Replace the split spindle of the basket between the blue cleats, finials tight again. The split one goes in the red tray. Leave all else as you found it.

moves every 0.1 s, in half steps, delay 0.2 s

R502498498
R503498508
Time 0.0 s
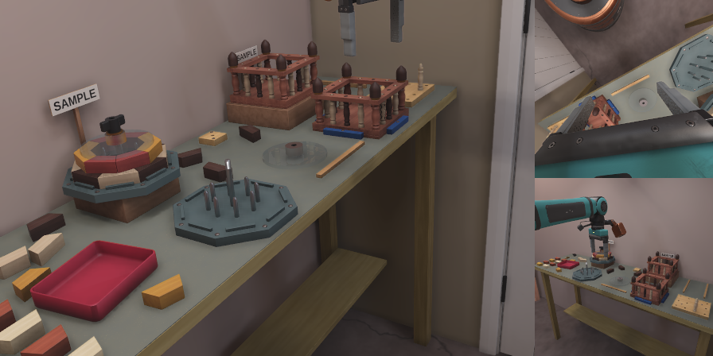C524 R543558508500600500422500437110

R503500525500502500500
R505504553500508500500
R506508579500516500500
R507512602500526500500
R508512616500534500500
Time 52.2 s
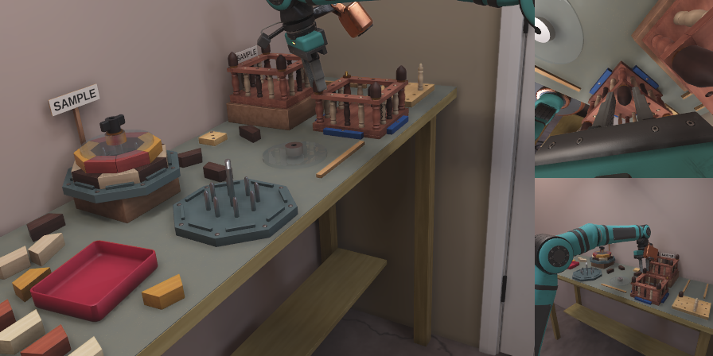C524 R522591573523597508467500594031

R502496500500370500500
R502496498500364500500
R502496500500366500500
R502496500502368500500
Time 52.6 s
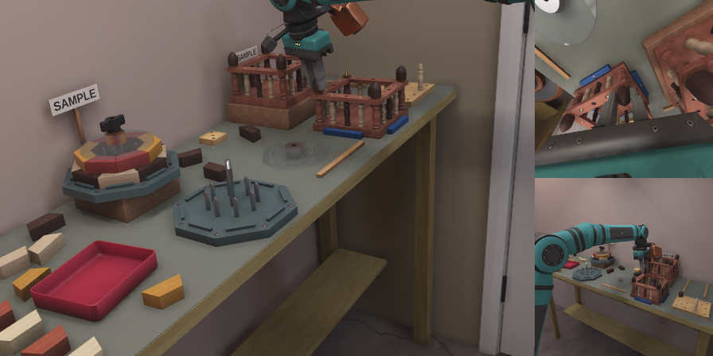C524 R521591573517597516431500572022

R502496500502372500500
R502496498502376500500
R502496498502378502500
R502496498500380502500
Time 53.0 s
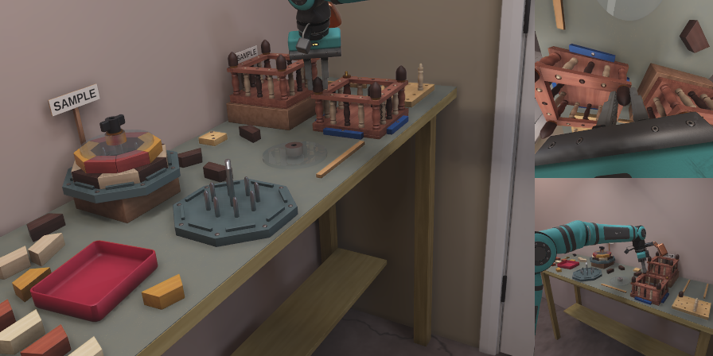C524 R521591573500597524400500500022

R502496498500382502500
R502496498500382500500
R502496498500382500500
R502496498500380502500
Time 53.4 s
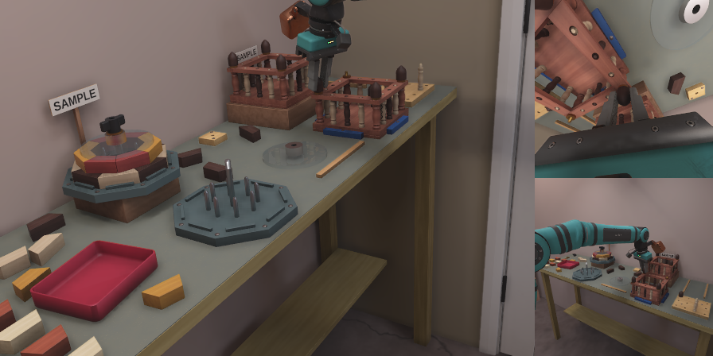C524 R521591573484597518425500434022

R504496499500380502500
R504496499500378502500
R504496499500376500500
R504496499500370500500
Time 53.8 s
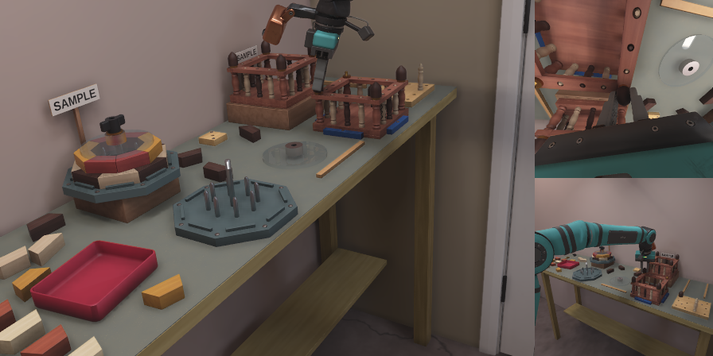C524 R521591573476597503487500401022

R504496499500366500500
R504496499500362500500
R504496499500360500500
R504496499500356500500
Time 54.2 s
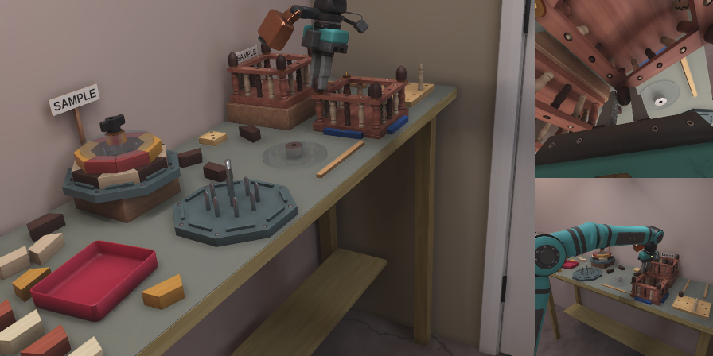C524 R521591573480597486560501420022

R504496499500368500500
R504496500498412500500
R504496500498458500500
hold
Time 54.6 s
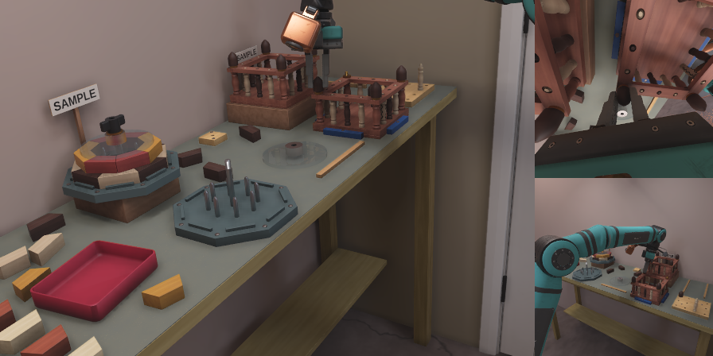C524 R521591573497597476600501491022

hold
hold
R502498498500550498510
R502498498500600498508
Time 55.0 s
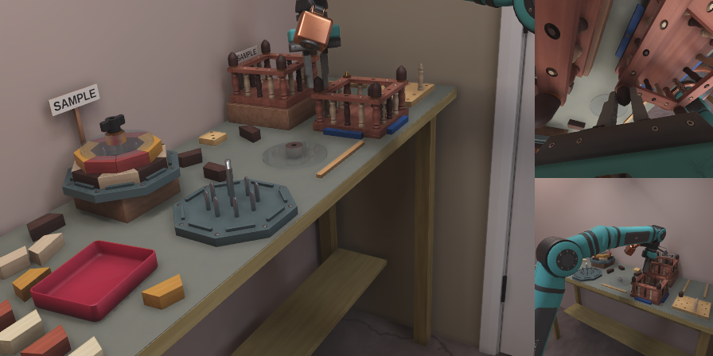C524 R521591573502597476600501510022

R502496498500636500500
R502496500500642500500
R500496500500640502500
R500498500500638502500
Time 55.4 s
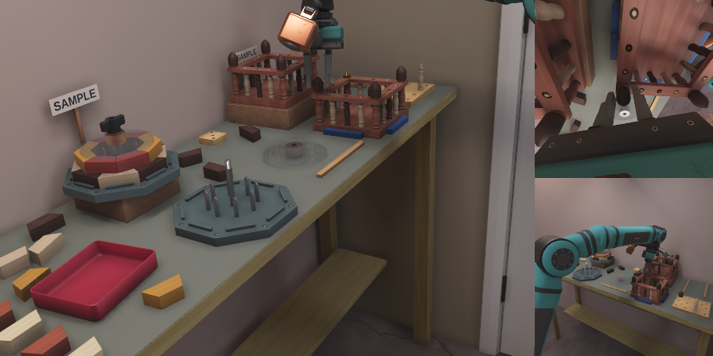C524 R521591573494597476597500476030

R500496500502636502500
R500496500502634500500
R500496500502630500500
R500498498502626502500
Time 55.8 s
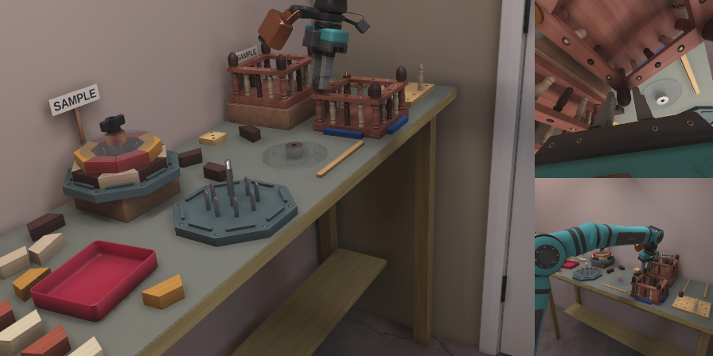C524 R521591573478597490538500407030

R502498498502622502500
R502496498502620502500
R500498500500618500500
R502496500500618500500
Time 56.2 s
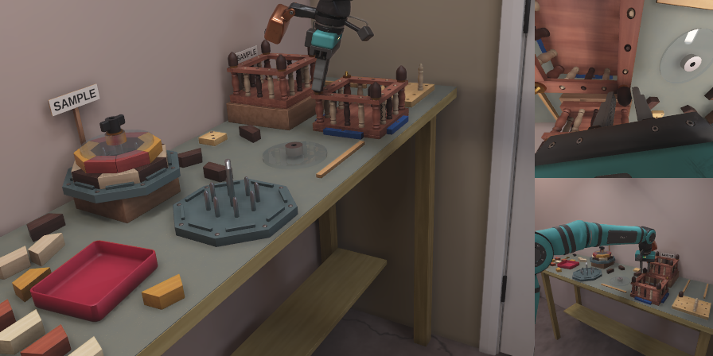C524 R521591573478597509463500407030

R502496500502618500500
R502496498502618498500
R502498498500620498500
R502498498500624500500
